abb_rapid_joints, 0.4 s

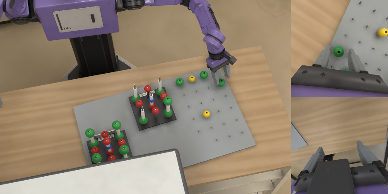R joints 156 -3 -23 77 42 -98 8, 528 -363 1089, 0 0 -100, 0 -100 0, 94. L joints 143 117 52 110 32 102 -9, 418 590 867, 39 18 -90, 42 -91 0, 49. Torso joints 649. Base. Camera 1349 203 2542, -47 2 -88, 12 99 -4
T_ROB_R: MoveAbsJ [155.5,-2.9,-23.3,76.6,42.1,-98.3,8.0], vmax, fine, tool0;
T_ROB_R: g_MoveTo 94.0;
T_ROB_L: MoveAbsJ [143.1,117.5,51.9,110.4,31.9,101.6,-9.4], vmax, fine, tool0;
T_ROB_L: g_MoveTo 49.5;
Set_torso [648.7];
Set_base [0.0,0.0,0.0];

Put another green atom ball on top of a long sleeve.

T_ROB_L: MoveAbsJ [143.5,120.0,47.0,109.8,31.2,95.8,-7.2], vmax, fine, tool0;
Set_base [0.1,-0.1,0.0];
